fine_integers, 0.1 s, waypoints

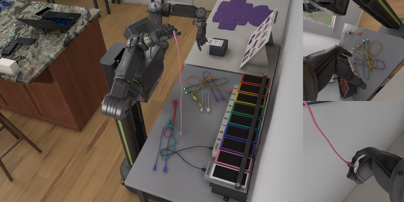R 333 -162 717, 73 -42 53, 50 87 0, 2, tips 16 28 90, 19 47 92, 6 38 53, -9 37 47, -19 36 42. L 268 468 215, 41 -2 -91, 13 99 4, 61, tips 13 11 103, 13 -89 104, 5 -37 63, -8 -34 56, -18 -33 50. Base. Camera 712 -1091 1370, -35 61 -71, 91 39 -11
33314,-16184,71675,2634,9880,-4774,203,1633,2786,9050,1898,4701,9211,551,3796,5251,-880,3688,4675,-1854,3564,4208,26817,46776,21476,1956,27145,158,6120,1290,1082,10311,1273,-8902,10359,502,-3693,6296,-832,-3396,5570,-1785,-3265,5024,0,0,0

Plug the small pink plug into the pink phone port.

33379,-16217,71663,2598,9869,-4746,0,1881,4160,8168,1757,3757,8678,551,3789,5163,-911,3652,4623,-1891,3588,4130,26859,46756,21474,1963,27176,192,6118,1292,1100,10351,1234,-8953,10359,489,-3685,6354,-851,-3418,5596,-1730,-3263,5039,51,-25,9
